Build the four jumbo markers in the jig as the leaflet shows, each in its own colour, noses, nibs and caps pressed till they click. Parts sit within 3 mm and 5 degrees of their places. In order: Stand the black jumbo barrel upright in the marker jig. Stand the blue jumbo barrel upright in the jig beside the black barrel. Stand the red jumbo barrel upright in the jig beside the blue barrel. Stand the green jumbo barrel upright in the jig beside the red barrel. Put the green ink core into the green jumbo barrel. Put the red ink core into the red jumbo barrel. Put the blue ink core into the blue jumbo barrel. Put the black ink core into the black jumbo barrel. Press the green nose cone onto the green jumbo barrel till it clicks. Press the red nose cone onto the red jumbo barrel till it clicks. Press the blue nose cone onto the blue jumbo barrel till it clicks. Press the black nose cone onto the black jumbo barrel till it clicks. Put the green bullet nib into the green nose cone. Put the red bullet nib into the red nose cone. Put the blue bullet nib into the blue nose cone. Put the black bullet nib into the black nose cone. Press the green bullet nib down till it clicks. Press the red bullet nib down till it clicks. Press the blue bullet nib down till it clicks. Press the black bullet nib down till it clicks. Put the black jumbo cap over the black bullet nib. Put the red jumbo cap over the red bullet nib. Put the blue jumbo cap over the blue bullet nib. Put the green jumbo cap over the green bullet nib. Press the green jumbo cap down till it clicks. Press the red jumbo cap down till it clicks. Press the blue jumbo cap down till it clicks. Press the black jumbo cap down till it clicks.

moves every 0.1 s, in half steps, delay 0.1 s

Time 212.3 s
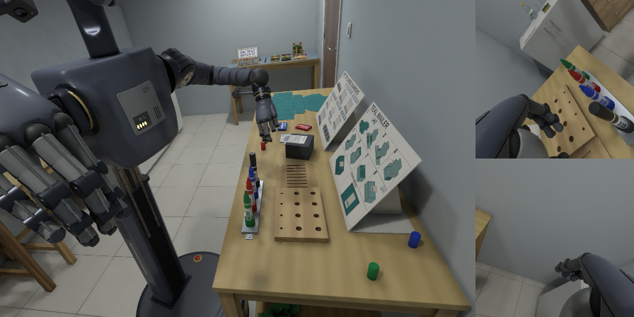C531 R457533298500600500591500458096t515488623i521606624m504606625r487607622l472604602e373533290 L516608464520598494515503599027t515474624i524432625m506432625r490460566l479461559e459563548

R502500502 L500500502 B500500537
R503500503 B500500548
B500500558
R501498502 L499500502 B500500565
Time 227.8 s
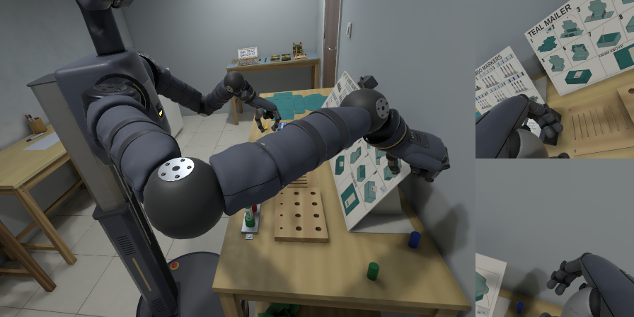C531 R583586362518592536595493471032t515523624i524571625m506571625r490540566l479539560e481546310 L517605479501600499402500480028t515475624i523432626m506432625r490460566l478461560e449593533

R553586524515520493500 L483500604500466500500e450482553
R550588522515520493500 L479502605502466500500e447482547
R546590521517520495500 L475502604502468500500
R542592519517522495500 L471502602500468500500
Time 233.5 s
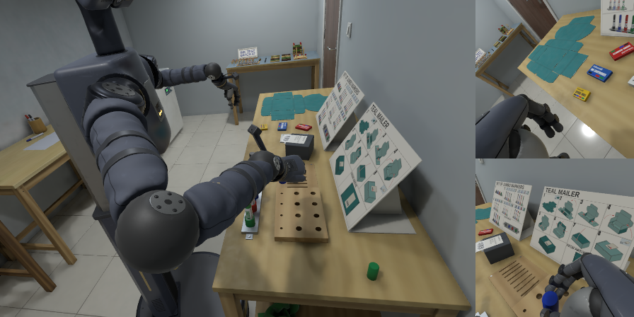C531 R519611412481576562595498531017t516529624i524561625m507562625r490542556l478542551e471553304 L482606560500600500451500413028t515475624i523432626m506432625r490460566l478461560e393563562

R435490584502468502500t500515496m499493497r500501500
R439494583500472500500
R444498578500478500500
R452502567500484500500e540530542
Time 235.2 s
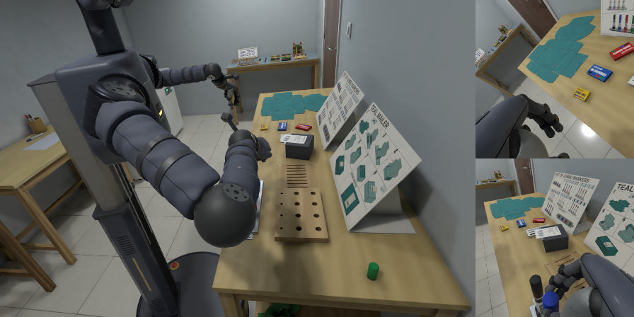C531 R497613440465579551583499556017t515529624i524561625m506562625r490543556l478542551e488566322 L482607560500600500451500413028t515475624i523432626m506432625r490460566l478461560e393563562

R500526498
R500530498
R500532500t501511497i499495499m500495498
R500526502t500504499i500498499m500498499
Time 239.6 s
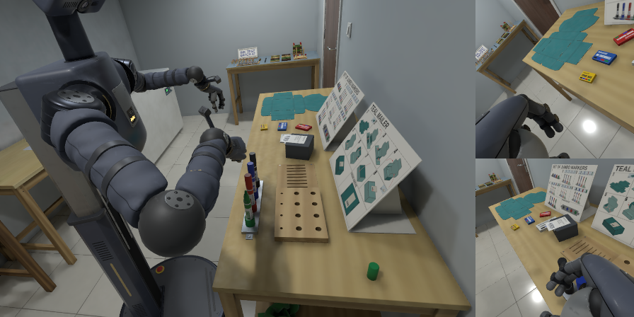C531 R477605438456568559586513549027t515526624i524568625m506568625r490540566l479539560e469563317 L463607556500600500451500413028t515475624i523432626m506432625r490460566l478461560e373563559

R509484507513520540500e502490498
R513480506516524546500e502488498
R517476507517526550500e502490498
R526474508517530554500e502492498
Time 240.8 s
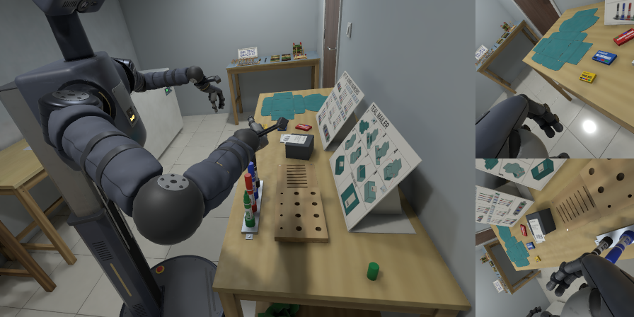C531 R507581441496474597531592525027t515526624i524568625m506568625r490540566l479539560e471555316 L463606556500600500451500413028t515475624i523432626m506432625r490460566l478461560e373563559

R608474455537554573500e502484498
R610478445541556574500
R611486435545560574500
R607494425546560571500
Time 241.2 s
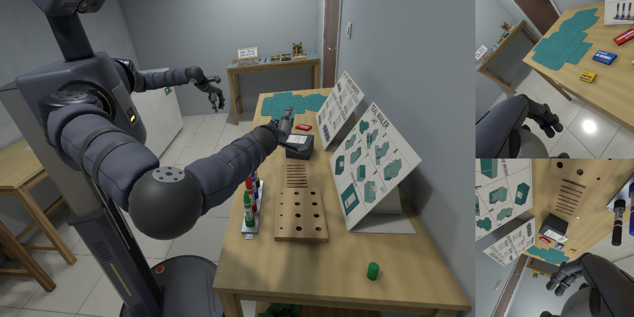C531 R534575429554463576493588548027t515526624i524568625m506568625r490540566l479539560e471551315 L463607556500600500451500413028t515475624i523432626m506432625r490460566l478461560e373563559

R601500416548560569500
R594508409550562569500e499482496
R583514405552562566500e500488498
R571520401553564562500e497484494
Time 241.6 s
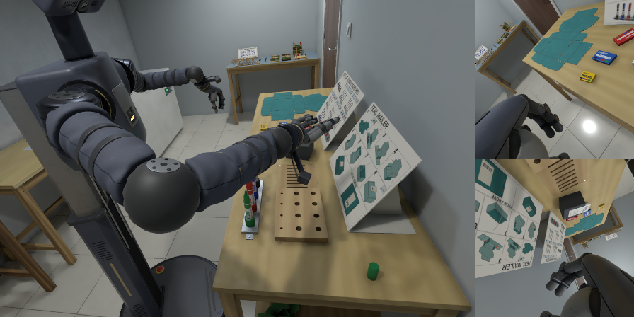C531 R558577409595485529484555582027t515526624i524568625m506568625r490540566l479539560e471548314 L463606556500600500451500413028t515475624i523432626m506432625r490460566l478461560e373563559

R558524401555564560500
R547526403554562556500
R533528407553562552500
R522530413555562550500
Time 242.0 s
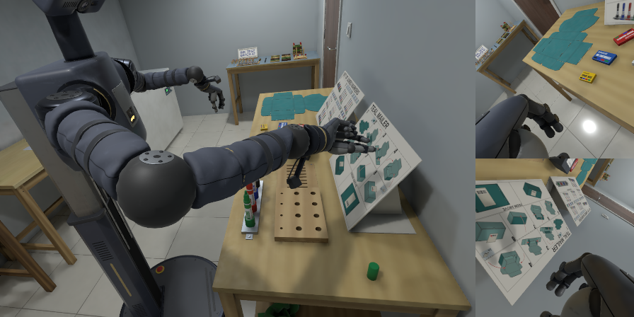C531 R570583388597522488508520598027t515526624i524568625m506568625r490540566l479539560e470544314 L463607556500600500451500413028t515475624i523432626m506432625r490460566l478461560e373563559

R513530423552560546500e500482498
R504526430550558542500e500480498
R496524440549556538500e497486496
R491524447547552537500e497490496
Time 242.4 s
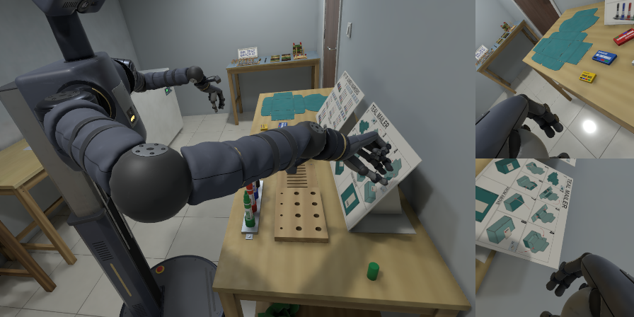C531 R572592367565568465555490583027t515526624i524568625m506568625r490540566l479539560e470541313 L463607556500600500451500413028t515475624i523432626m506432625r490460566l478461560e373563559

R488520455542550533500e500488498
R485516462540546532500e500488498
R485512470537544528500e500490498
R484510476533540525500
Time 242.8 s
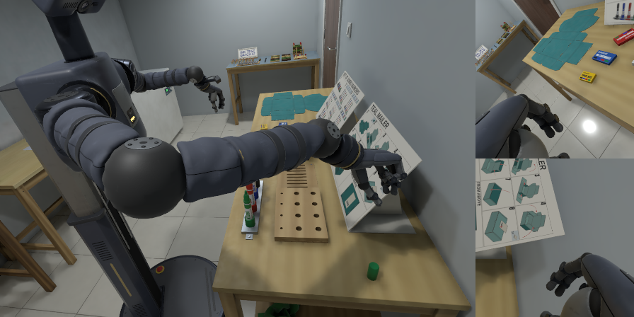C531 R569597359535589472582485556027t515526624i524568625m506568625r490540566l479539560e469539312 L463606556500600500451500413028t515475624i523432626m506432625r490460566l478461560e373563559

R483508483528534524500
R484504487526530520500e500494498
R488502490523528516500e500490500 Le500496502
R489502494519522515500
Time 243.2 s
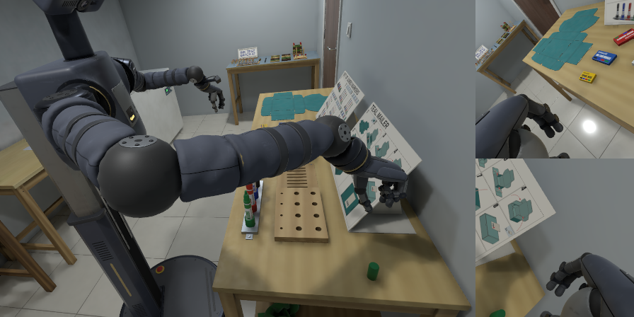C531 R564599355510599489596493525027t515526624i524568625m506568625r490540566l479539560e469538311 L463606556500600500451500413028t515475624i523432626m506432625r490460566l478461560e373563559

R491502495514518512500
R493498495512514508500
R495500497507508507500
R498500498505504503500
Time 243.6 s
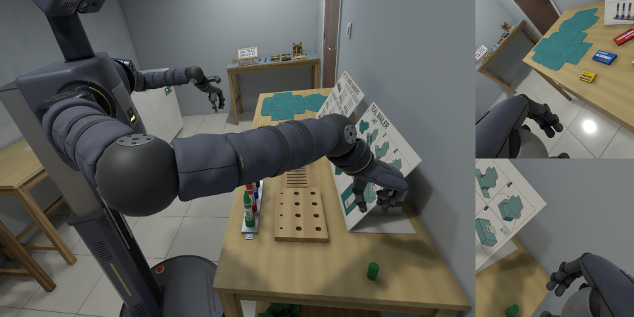C531 R561600354501600499599499512027t515526624i524568625m506568625r490540566l479539560e468537311 L463607556500600500451500413028t515475624i523432626m506432625r490460566l478461560e373563559

hold
hold
R502510502498500500500t500498500i500502500m500502500
R504526501t500497500i500503500m500503500
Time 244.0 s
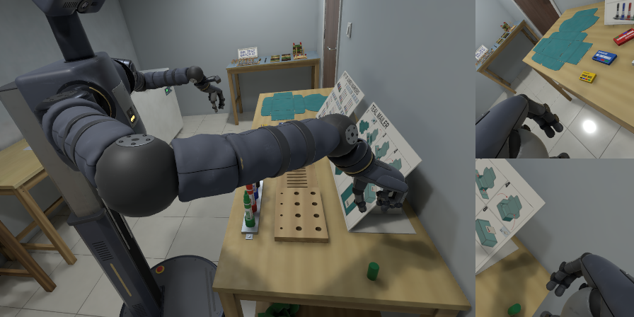C531 R561600354500600500599500511027t515526624i524568625m506568625r490540566l479539560e468537311 L463606556500600500451500413028t515475624i523432626m506432625r490460566l478461560e373563559

R510552498e510512511
R515576495e522520521
R520592497
R522600496
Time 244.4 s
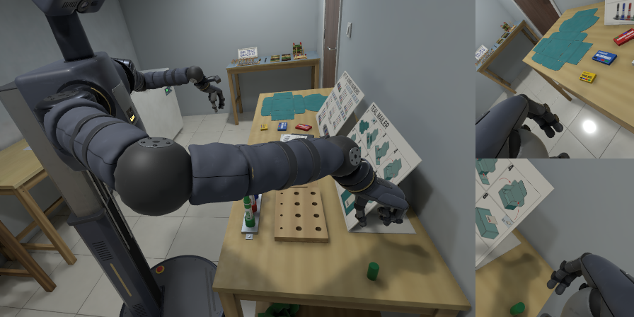C531 R564613354500600500599500511033t515523624i524571625m506571625r490540566l479539560e471540314 L463606556500600500451500413028t515475624i523432626m506432625r490460566l478461560e373563559

R520600497
R516594497
R510578498
R506560499e513528526
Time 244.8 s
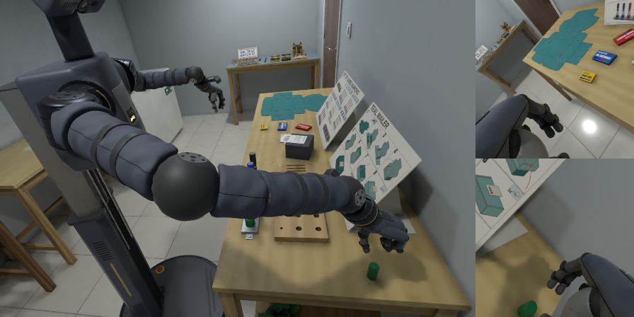C531 R568635353499600500599501511033t515523624i524571625m506571625r490540566l479539560e477551322 L463607556500600500451500413028t515475624i523432626m506432625r490460566l478461560e373563559

R504540497
R502524498
R500510500
hold
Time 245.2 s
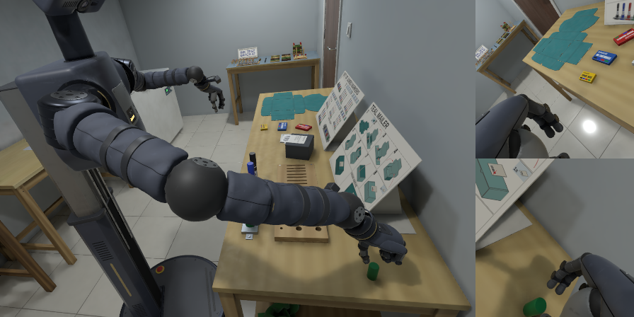C531 R569643353500600500599500511033t515523624i524571625m506571625r490540566l479539560e479556326 L463607556500600500451500413028t515475624i523432626m506432625r490460566l478461560e373563559

hold
hold
hold
R500510498
R500520498
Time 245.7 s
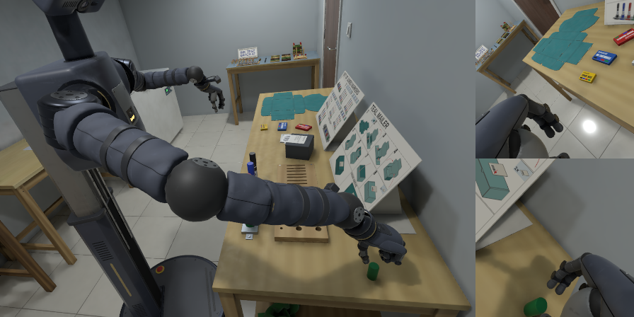C531 R569643353500600500599500511033t515523624i524571625m506571625r490540566l479539560e479556326 L463607556500600500451500413028t515475624i523432626m506432625r490460566l478461560e373563559

R500534500
R500542500t500505500i500496500m500496500
R500536500t500508500i500492500m500492500
R502522500t501506499i500498499m500498499r500500499l500500499
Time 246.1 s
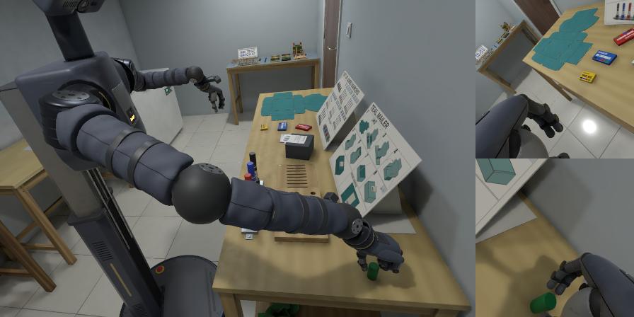C531 R569651353500600500599500511030t515525624i524569625m506569625r490540566l479539560e479560329 L463606556500600500451500413028t515475624i523432626m506432625r490460566l478461560e373563559

Rt500502500i500497500m500497500r500499500l501500500
R498502500t500503500i500495500m500495500r500500501
Ri500497500m500496500r500500501
Rt500503500i500495500m500495500
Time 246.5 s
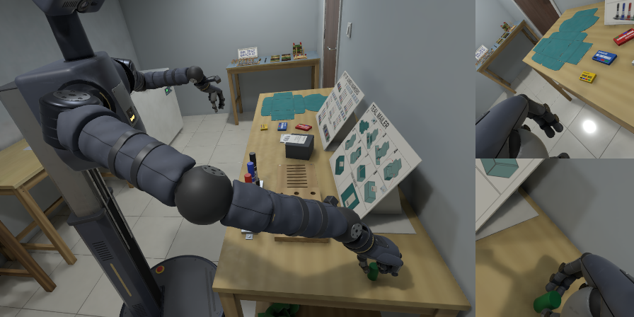C531 R569653353500600500599500511019t515529624i524564626m506564626r490540566l479539560e480562331 L463606556500600500451500413028t515475624i523432626m506432625r490460566l478461560e373563559

Ri500499499m500499499r500500499
Rt501508498i499496499m500497499r500500497l500500498
R500498500t501514496i499494498m500495497l500500497
R500490500r500500497
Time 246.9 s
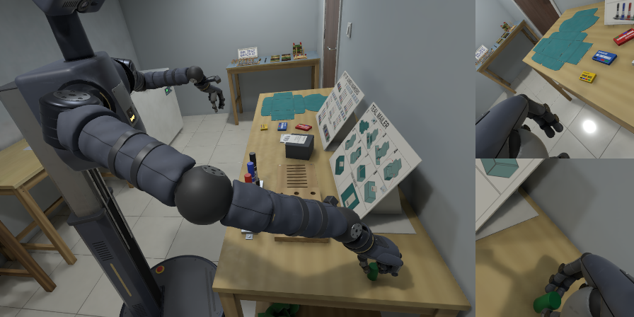C531 R569653353500600500599500511017t515530624i524563625m506563625r490540565l479539559e480562331 L463607556500600500451500413028t515475624i523432626m506432625r490460566l478461560e373563559

R498476500t501514496i499493498m500493497r500500497l501500497
R491452506r500500497
R482432513500502500500m500493498r500500497l501501498e489452461
R464426526500504500500r500500497l500500498e478446453
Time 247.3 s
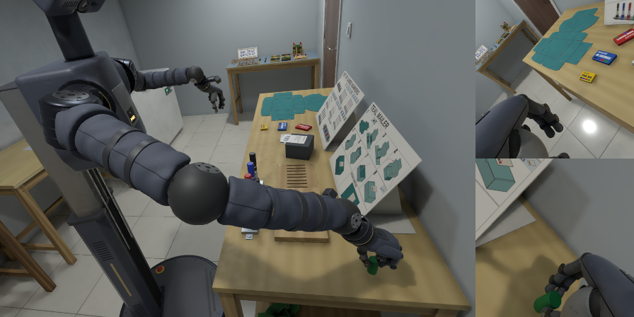C531 R568647353500600500599500511016t515531624i524562625m506562625r490540562l479539556e479558327 L463607556500600500451500413028t515475624i523432626m506432625r490460566l478461560e373563559

R444430538500506500500e474456452
R433438548500508500500r500501497l500500498
R427446551502508500500
R424452553502508500500
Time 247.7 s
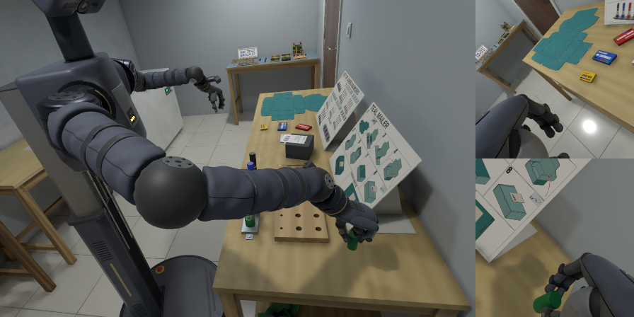C531 R555630362501600500600499506016t515531624i524562625m506562625r490540558l479539553e473549317 L463606556500600500451500413028t515475624i523432626m506432625r490460566l478461560e373563559

R422458556500508500500r499501499l500501499
R421462558500508502500
R419466558500508502500e495492495
R419470558500508502500r500501499l500501499e502492502
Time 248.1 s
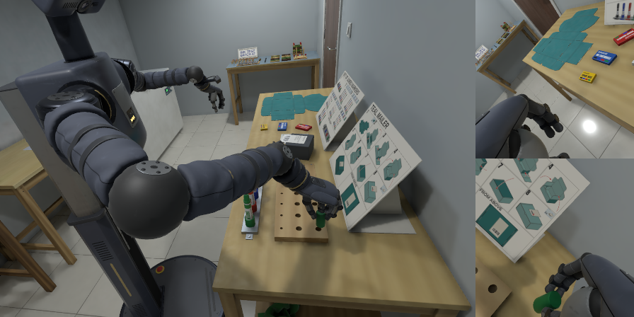C531 R540622373502600500600498500016t515531624i524562625m506562625r490541557l478540552e468546311 L463606556500600500451500413028t515475624i523432626m506432625r490460566l478461560e373563559

R417474559500508502500e510498511
R417476561500508500500e517500515
R417478561500508500500
R417480561500508502500
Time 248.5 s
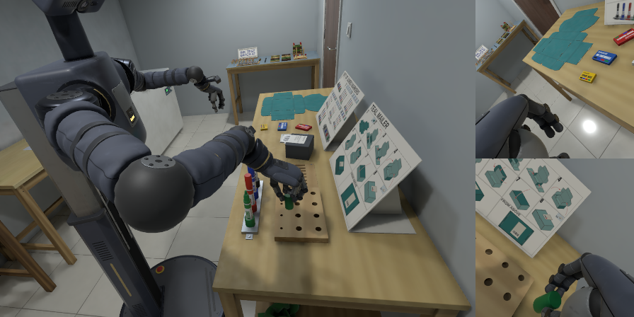C531 R519615387503600500600497493016t515531624i524562625m506562625r490542556l478541551e470545313 L463607556500600500451500413028t515475624i523432626m506432625r490460566l478461560e373563559

R417482559500508502500
R420486556500508500500
R428490553500506500500e542512556
R441496544500504502500
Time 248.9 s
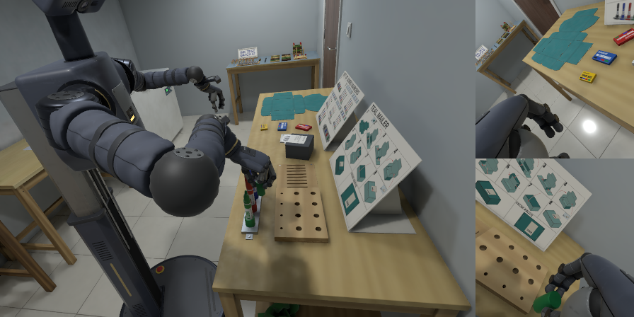C531 R501611400503600501599497486016t515531624i524562625m506562625r490542556l478541551e477549321 L463606556500600500451500413028t515475624i523432626m506432625r490460566l478461560e373563559

R453502532
R469506521
R484508511
R492506503
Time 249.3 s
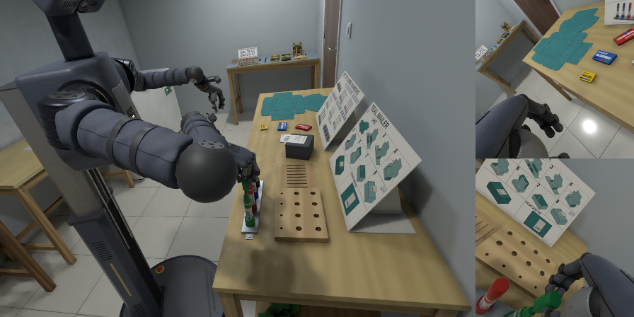C531 R491611406502600501599498485016t515531624i524562625m506562625r490542556l478541551e483552331 L463607556500600500451500413028t515475624i523432626m506432625r490460566l478461560e373563559

hold
R500500500
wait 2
R500500500498500502500
R500502500497500505500
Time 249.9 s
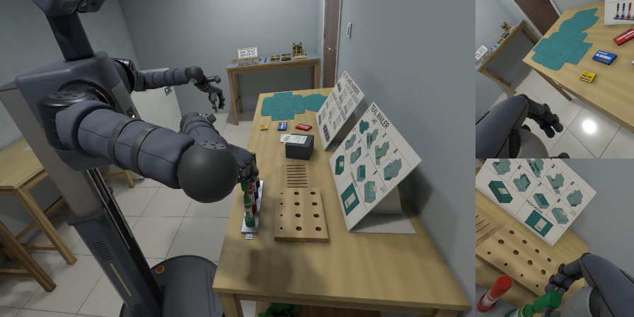C531 R491612407502600501599498485016t515531624i524562625m506562625r490542556l478541551e483552332 L463607556500600500451500413028t515475624i523432626m506432625r490460566l478461560e373563559

R500506500496500503500
R500512500
R500522500
R500528500
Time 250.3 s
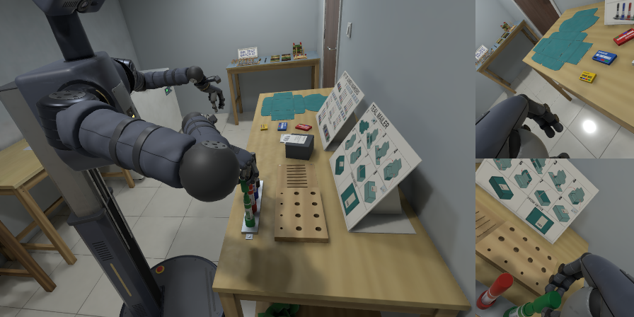C531 R491613407500600499599500485016t515531624i524562625m506562625r490542556l478541551e483553333 L463607556500600500451500413028t515475624i523432626m506432625r490460566l478461560e373563559

R500530498
R500530500t502510497i499495499m500495498r500501500
R500524500t501504499i500498499m500498499e500506502
R500518500t500499500i500501500m500501500r500499500
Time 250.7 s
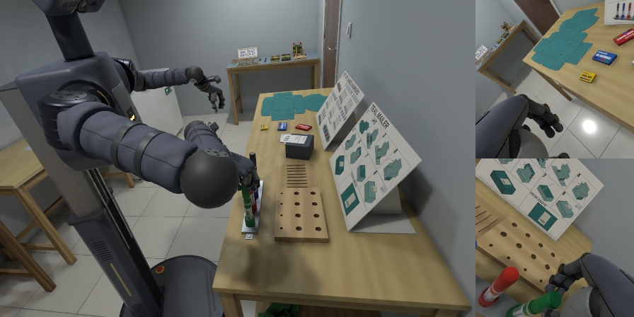C531 R491620406500600499599500485016t515531624i524562625m506562625r490542556l478541551e483557333 L463606556500600500451500413028t515475624i523432626m506432625r490460566l478461560e373563559

Rt499498500i500502500m500502500r500499500
Rt499497500i500503500m500504500
Rt500496500i500504500m500504500
Rm500504500
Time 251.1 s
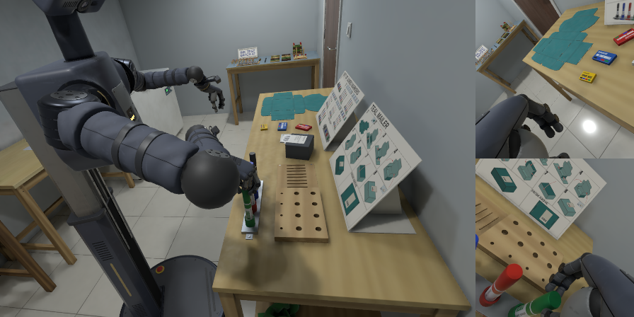C531 R491622407500600498599500485020t515529624i524564625m506564625r490542556l478541551e483557334 L463607556500600500451500413028t515475624i523432626m506432625r490460566l478461560e373563559

Rr500498503l501498503
Rr500499506l501498505
R500490500l500499504
R500480500i499501500r500500503l500500502
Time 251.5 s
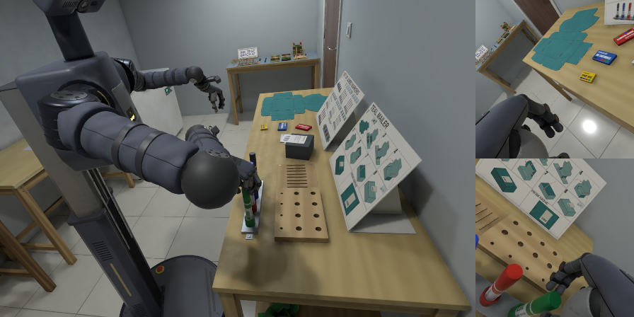C531 R491622407500600499599500485027t515526624i524568625m507568625r490540559l479540554e483557334 L463607556500600500451500413028t515475624i523432626m506432625r490460566l478461560e373563559

R500468500r500500502l500500502
R500462500r500500502
R500468498r500500502
R500480500r500500502l500500502
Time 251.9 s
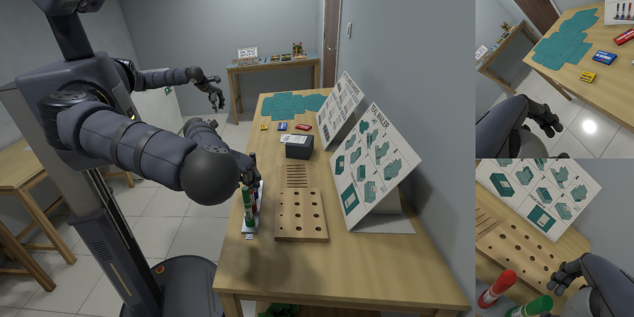C531 R491616407500600499599500485028t515526624i523568625m507568625r490540563l478539557e483554333 L463606556500600500451500413028t515475624i523432626m506432625r490460566l478461560e373563559

R500492500r500500502
R500498500r500500502
Rl501500501
hold
hold
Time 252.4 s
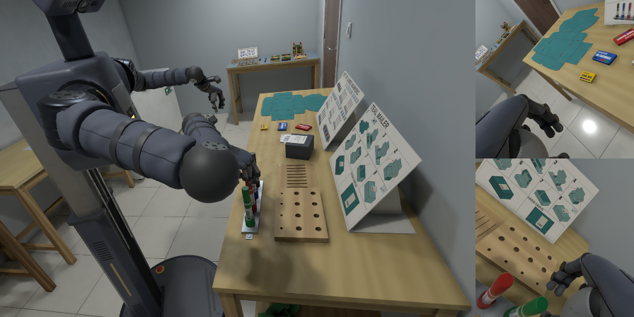C531 R491613407500600499599500485028t515526624i523569625m507568625r490540566l478539559e483553333 L463607556500600500451500413028t515475624i523432626m506432625r490460566l478461560e373563559

Rt515505500i501511501m500505501r500500501
Rt539523493i503536498m500526504r499500517l500498505
Rt550543478i503559485m499558496r496527548l497506528
Rt538558462i502558475m498570483r492578547l488540544
Rt505560455m498554478r493599518l479577525
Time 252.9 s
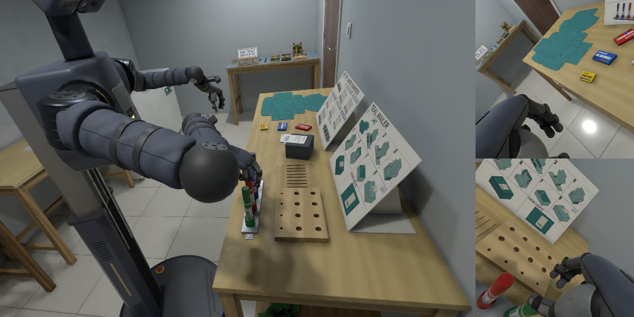C531 R491613407500600499599500485039t551544619i526602624m507594630r490540586l481538567e483553333 L463607556500600500451500413028t515475624i523432626m506432625r490460566l478461560e373563559

Rt491540468i500516487r496577489l482577499
Ri500509492m499510491l493547485
Rt492507496i500506494m500507492r500510491l500516488
Rr500507493l501505495
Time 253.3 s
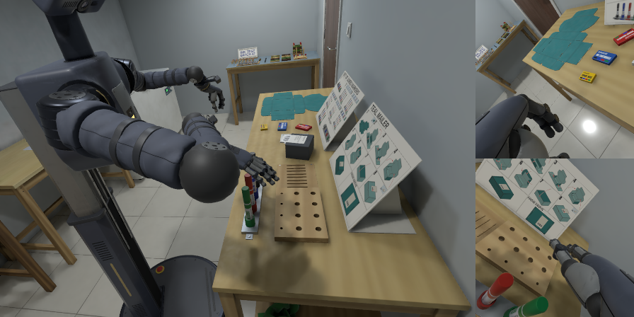C531 R491613407500600499599500485027t560601575i527640601m505648608r483638604l459618590e483553333 L463607556500600500451500413028t515475624i523432626m506432625r490460566l478461560e373563559

R504500501499498496500
R511504504501496492500
R513508506501492484500
R513512506500488476500e501508508
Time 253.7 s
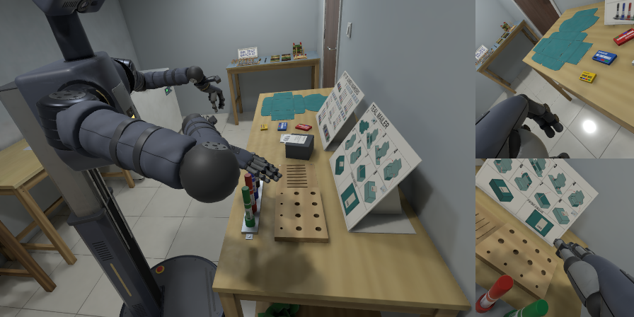C531 R492613407503600499599497487030t556604575i527644597m505653602r483645598l460623586e483553333 L463606556500600500451500413028t515475624i523432626m506432625r490460566l478461560e373563559

R511516506501484471500e501506508
R509520507501484469500e499516504
R509522505501484467500e497522507
R509526503501484467500
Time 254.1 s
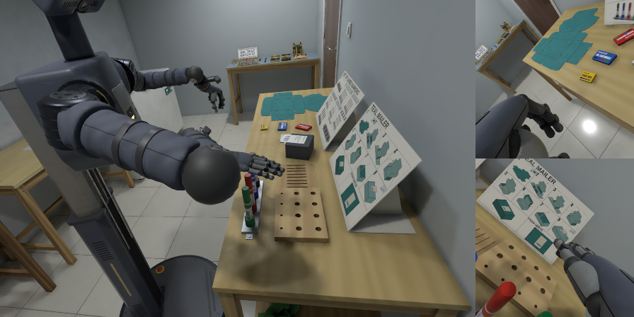C531 R496617409524597501597476497030t556604575i527644597m505653602r483645597l460623585e483556334 L463606556500600500451500413028t515475624i523432626m506432625r490460566l478461560e373562559

R509526503501484469500
R505524503501484471500e488534498
R502522502502486473500e480540491
R502522500501490480500e478538488
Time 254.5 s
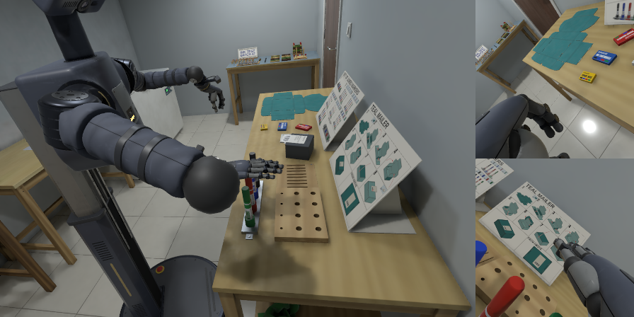C531 R498621409544590505590456508030t556604575i527644597m505653602r483645597l460623585e482562335 L463607556500600500451500413028t515475624i523432626m506432625r490460566l478461560e373563559

R502528500500494486500e476540488
R504538501e474542490
R502546502502498498500e477538494
R500548500e484530501
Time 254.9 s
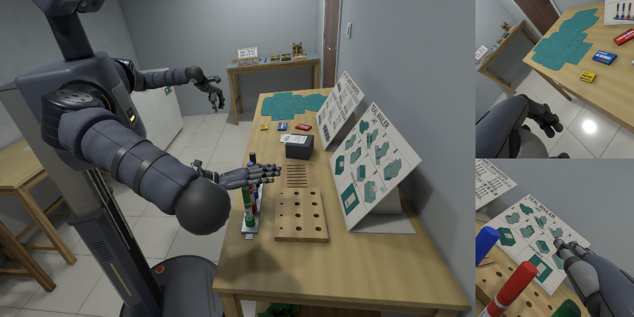C531 R499628410555583508582444513030t556604575i527644597m505653602r483645597l460623585e477571332 L463606556500600500451500413028t515475624i523432626m506432625r490460566l478461560e373563559

R500540500
R500528500
R500522500
R500520500
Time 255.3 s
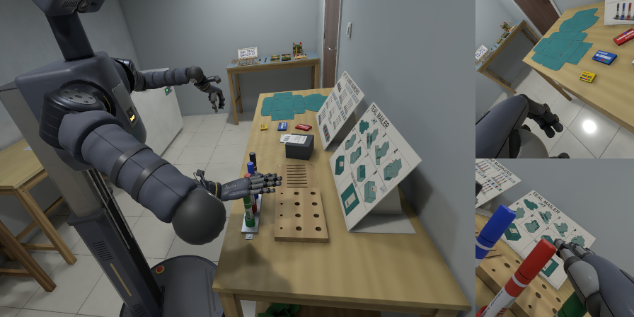C531 R499637410555583509582444514030t556604575i527644597m505653602r483645597l460623585e474576333 L463606556500600500451500413028t515475624i523432626m506432625r490460566l478461560e373563559

R500526498
R499530496
hold
hold
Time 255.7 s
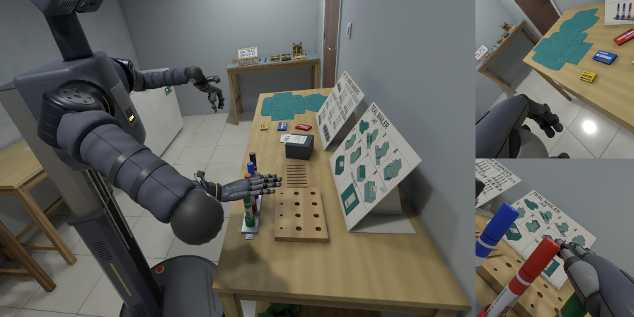C531 R499638411556582510581443513030t556604575i527644597m505653602r483645597l460623585e474577333 L462606556500600500451500413028t515475624i523432626m506432625r490460566l478461560e373562559

hold
R503516493
R501502496
R504474499e506488499
